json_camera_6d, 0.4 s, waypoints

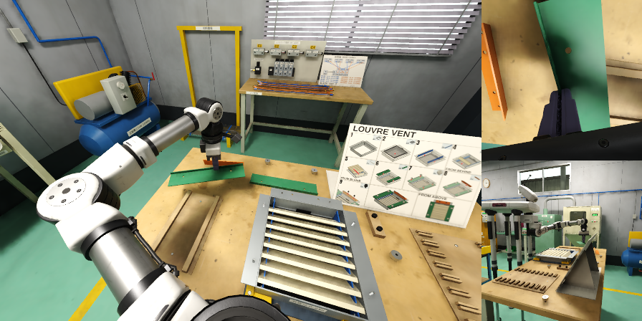R -95 21 662, 0 77 64, 12 63 -76, 3. Base. Head 0 39. Camera 549, 0 -78 -63
{"arm": {"position": [-0.095, 0.021, 0.662], "rotation": [0.993, -0.073, 0.092, 0.117, 0.634, -0.764], "gripper": 0.003}, "base": [0.000, 0.000, 0.000], "head": [-0.001, 0.681]}

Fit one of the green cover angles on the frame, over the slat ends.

{"arm": {"position": [-0.052, 0.077, 0.592], "rotation": [0.737, -0.428, 0.522, 0.675, 0.467, -0.570], "gripper": 0.000}, "base": [0.000, 0.000, 0.000], "head": [-0.001, 0.681]}
